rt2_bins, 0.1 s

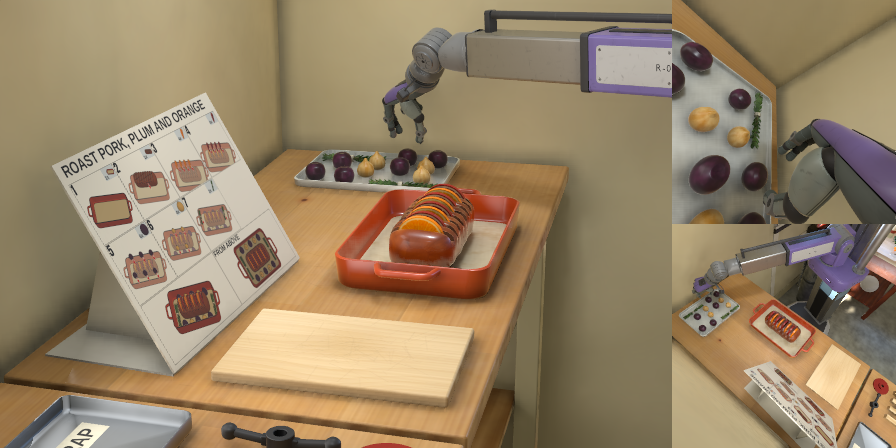R 838 -223 70, -4 -32 -95, 96 -27 5, 50, tips 15 15 122, 24 80 123, 6 80 123, -9 32 78, -18 32 70. Base. Camera -222 1684 648, 51 -79 -33, -84 -54 -2

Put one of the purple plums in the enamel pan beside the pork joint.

0 128 131 125 128 128 128 118 128 128 128 128 128 128 128 128 128 128 128 128 128 128 128 128 128 128
